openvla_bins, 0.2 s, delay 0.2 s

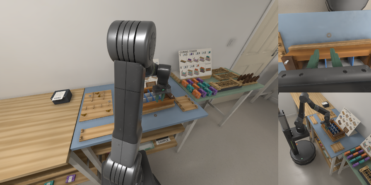R 145 52 725, 0 78 62, -95 19 -24, 30. Base. Camera 1490, 0 -78 -62

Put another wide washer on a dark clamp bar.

126 152 143 128 128 128 69 128 128 128
